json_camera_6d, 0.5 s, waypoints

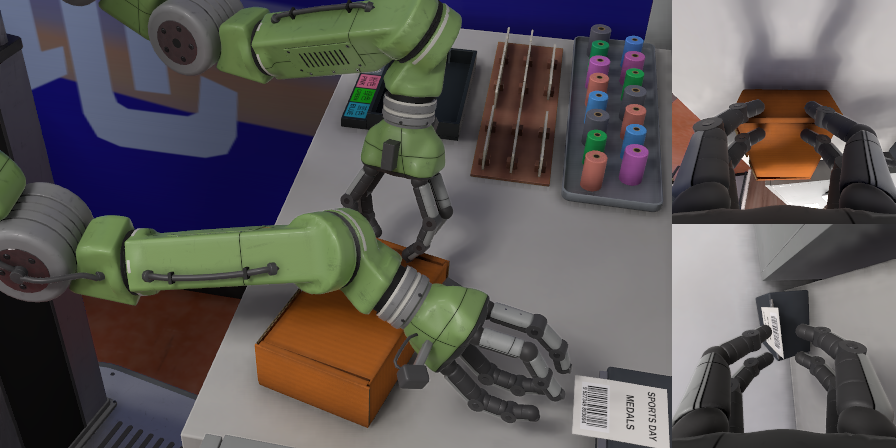R 205 161 935, 84 54 0, -38 60 71, 26, tips 18 -21 147, 18 21 146, -18 21 146, -18 -21 146. L 68 18 1130, -9 91 40, 89 26 -38, 44, tips 18 30 147, 18 -30 147, -18 -30 146, -18 29 146. Base. Camera 805, -1 -77 -63
{"right": {"position": [0.205, 0.161, 0.935], "rotation": [-0.382, 0.596, -0.706, -0.380, 0.595, 0.708], "gripper": 0.026, "thumb": [0.018, -0.021, 0.147], "index": [0.018, 0.021, 0.146], "middle": [-0.018, 0.021, 0.146], "ring": [-0.018, -0.021, 0.146]}, "left": {"position": [0.068, 0.018, 1.130], "rotation": [0.450, -0.324, 0.832, 0.889, 0.257, -0.380], "gripper": 0.044, "thumb": [0.018, 0.030, 0.147], "index": [0.018, -0.030, 0.147], "middle": [-0.018, -0.030, 0.146], "ring": [-0.018, 0.029, 0.146]}, "base": [0.000, 0.000, 0.000]}

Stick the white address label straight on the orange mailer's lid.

{"right": {"position": [0.241, 0.175, 0.936], "rotation": [-0.382, 0.596, -0.707, -0.381, 0.595, 0.707], "gripper": 0.020, "thumb": [0.018, -0.016, 0.146], "index": [0.018, 0.017, 0.146], "middle": [-0.018, 0.017, 0.146], "ring": [-0.018, -0.017, 0.146]}, "left": {"position": [0.067, 0.022, 1.134], "rotation": [0.449, -0.335, 0.829, 0.889, 0.259, -0.377], "gripper": 0.044, "thumb": [0.018, 0.030, 0.146], "index": [0.018, -0.030, 0.146], "middle": [-0.018, -0.029, 0.148], "ring": [-0.018, 0.032, 0.148]}, "base": [0.000, 0.000, 0.000]}
